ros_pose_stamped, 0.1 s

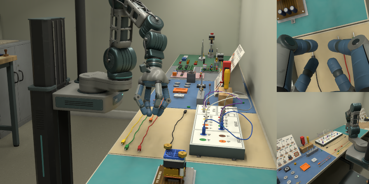R 408 -361 150, 5 -43 -90, -51 76 -39, 32, tips 0 -26 157, 26 0 158, 0 26 158, -25 0 158. Base. Camera 617 -1551 525, -21 95 -24, 98 22 1
pose: {position: {x: 0.4076, y: -0.3606, z: 0.1502}, orientation: {x: 0.265, y: -0.938, z: 0.219, w: 0.036}}
gripper: {position: 0.0324}
thumb: {thumb_x: 0.0000, thumb_y: -0.0257, thumb_z: 0.1573}
index: {index_x: 0.0260, index_y: 0.0000, index_z: 0.1579}
middle: {middle_x: 0.0000, middle_y: 0.0257, middle_z: 0.1577}
ring: {ring_x: -0.0254, ring_y: 0.0000, ring_z: 0.1576}
base: {forward: 0.0000, left: 0.0000, turn_left: 0.000}

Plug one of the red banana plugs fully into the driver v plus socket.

pose: {position: {x: 0.3900, y: -0.3691, z: 0.1373}, orientation: {x: 0.326, y: -0.914, z: 0.236, w: 0.053}}
gripper: {position: 0.0330}
thumb: {thumb_x: 0.0000, thumb_y: -0.0258, thumb_z: 0.1573}
index: {index_x: 0.0265, index_y: 0.0000, index_z: 0.1579}
middle: {middle_x: 0.0000, middle_y: 0.0256, middle_z: 0.1578}
ring: {ring_x: -0.0253, ring_y: 0.0000, ring_z: 0.1577}
